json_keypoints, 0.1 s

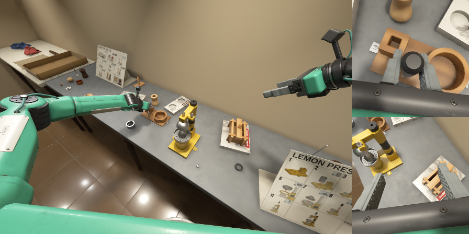R 536 -289 449, 54 46 -71, 65 -76 1, 79. L 797 257 103, 66 -20 -72, -28 -96 1, 25. Base. Camera 136 6 701, 69 6 -72, 9 -100 0
{"right": {"points": [471.2, -344.1, 533.2, 504.1, -251.8, 448.1, 568.5, -327.0, 449.0]}, "left": {"points": [717.6, 281.0, 189.1, 790.8, 235.4, 102.7, 803.4, 278.8, 102.3]}, "base": [0.0, 0.0, 0.000]}

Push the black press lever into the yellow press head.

{"right": {"points": [471.3, -344.0, 533.1, 504.3, -251.6, 448.0, 568.7, -326.8, 448.9]}, "left": {"points": [717.6, 281.3, 194.2, 794.3, 247.7, 107.7, 800.0, 267.3, 107.5]}, "base": [0.2, 0.2, 0.000]}
